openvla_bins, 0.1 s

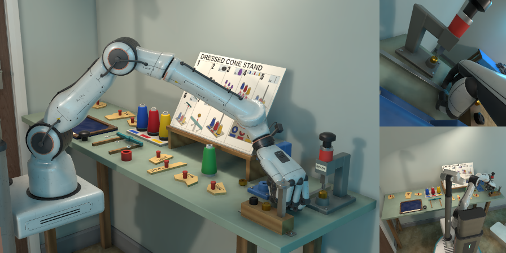R 281 242 1560, 0 96 29, 66 22 -72, 0, tips 25 51 154, 26 79 156, 9 62 91, -14 59 81, -31 59 74. Base. Camera 1490, 0 -96 -30

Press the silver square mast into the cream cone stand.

128 128 128 128 128 128 0 128 128 128 128 128 128 128 129 128 128 129 127 128 129 127 128 128 128
